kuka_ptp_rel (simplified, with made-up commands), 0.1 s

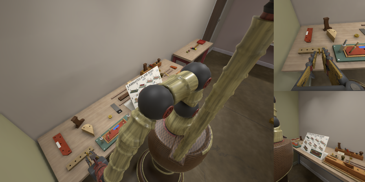R joints -70 12 65 77 -79 54 -31, 415 419 102, 78 -17 -60, -22 -98 -1, 19. Torso joints 348. Base. Camera 50 516 914, 36 -63 -69, -86 -51 2

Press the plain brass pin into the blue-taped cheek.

; hold
